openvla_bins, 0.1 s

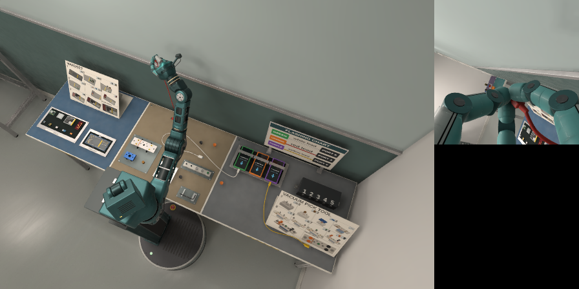R -304 -416 1463, -60 -64 49, 13 52 84, 0, tips 0 -3 151, 10 6 151, -9 5 151. Base. Camera 1848, -3 -40 -91

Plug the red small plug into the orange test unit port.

128 125 122 128 128 128 0 128 128 128 128 128 128 128 128 128 128 128 128
